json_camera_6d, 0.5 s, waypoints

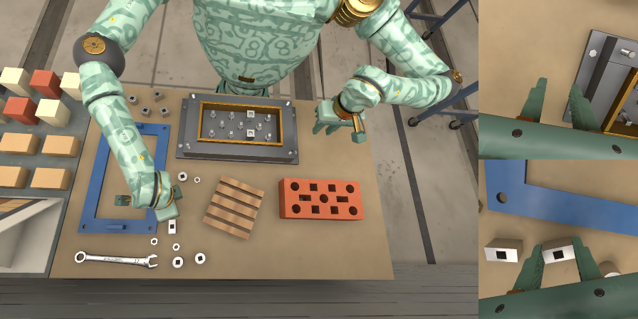R -200 125 647, -10 32 94, -38 -89 26, 37. L 251 -88 674, -10 32 94, -99 -5 -9, 31. Base. Camera 691, 10 -32 -94
{"right": {"position": [-0.200, 0.125, 0.647], "rotation": [-0.920, 0.331, -0.211, -0.379, -0.889, 0.256], "gripper": 0.037}, "left": {"position": [0.251, -0.088, 0.674], "rotation": [-0.021, 0.945, -0.326, -0.994, -0.054, -0.091], "gripper": 0.031}, "base": [0.000, 0.000, 0.000]}

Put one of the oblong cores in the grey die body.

{"right": {"position": [-0.186, 0.096, 0.601], "rotation": [-0.828, 0.502, -0.251, -0.553, -0.805, 0.215], "gripper": 0.029}, "left": {"position": [0.251, -0.088, 0.674], "rotation": [-0.021, 0.945, -0.326, -0.994, -0.054, -0.092], "gripper": 0.031}, "base": [0.000, 0.000, 0.000]}
